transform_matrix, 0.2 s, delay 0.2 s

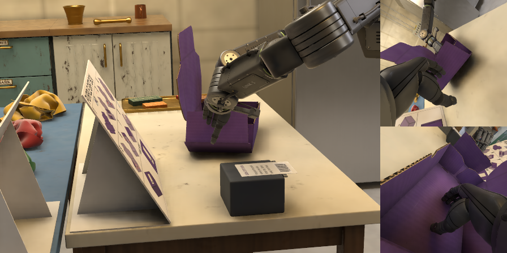R 499 -40 14, 0 0 -100, -19 98 0, 56, tips 13 5 104, 18 74 105, 4 74 105, -10 75 102, -24 76 91. L 425 247 93, 36 -19 -91, -22 94 -28, 55, tips 12 -6 105, 18 -73 105, 4 -73 105, -10 -73 102, -23 -75 92. Base. Camera -104 1609 497, 39 -89 -26, -92 -39 -3
right matrix: -0.981 -0.192 0.000 0.499 -0.192 0.981 0.001 -0.040 0.000 0.001 -1.000 0.014; gripper: 0.056; thumb: 0.013 0.005 0.104; index: 0.018 0.074 0.105; middle: 0.004 0.074 0.105; ring: -0.010 0.075 0.102; little: -0.024 0.076 0.091
left matrix: -0.907 -0.218 0.360 0.425 -0.299 0.936 -0.186 0.247 -0.296 -0.276 -0.914 0.093; gripper: 0.055; thumb: 0.012 -0.006 0.105; index: 0.018 -0.073 0.105; middle: 0.004 -0.073 0.105; ring: -0.010 -0.073 0.102; little: -0.023 -0.075 0.092
base: 0.000 0.000 0.000

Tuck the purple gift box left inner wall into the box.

right matrix: -0.981 -0.192 -0.003 0.498 -0.192 0.981 -0.004 -0.042 0.004 -0.003 -1.000 0.007; thumb: 0.013 0.006 0.105; middle: 0.003 0.074 0.106; little: -0.024 0.076 0.092
left matrix: -0.907 -0.218 0.359 0.425 -0.299 0.936 -0.186 0.247 -0.295 -0.276 -0.915 0.091; middle: 0.004 -0.074 0.105
